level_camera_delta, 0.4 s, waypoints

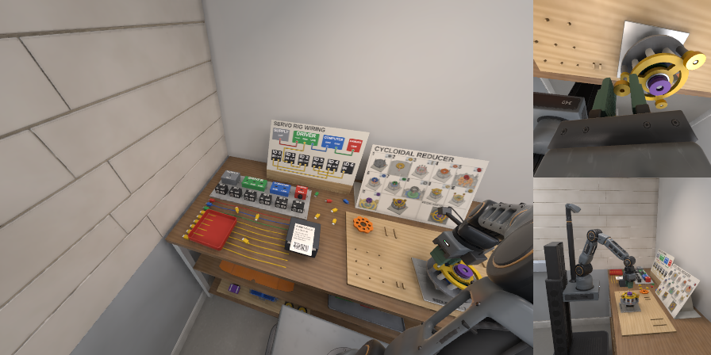R 525 542 248, 0 100 0, 100 0 5, 24. Base. Head 18 42. Camera 697, 0 67 74, 100 0 0

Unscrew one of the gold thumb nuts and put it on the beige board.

R466517562500571500497 B500500500
